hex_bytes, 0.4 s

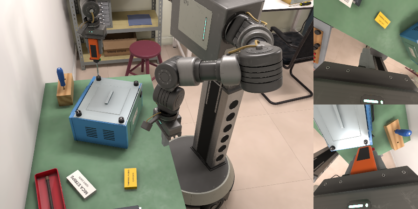R -266 723 1170, -1 100 0, -99 -1 13, 42. L 46 768 666, -1 100 0, -45 0 89, 0. Base. Camera 1040, 1 67 74, 100 -2 0

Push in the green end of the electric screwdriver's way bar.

802804810800800800B5B800800800800800800FFF800800800
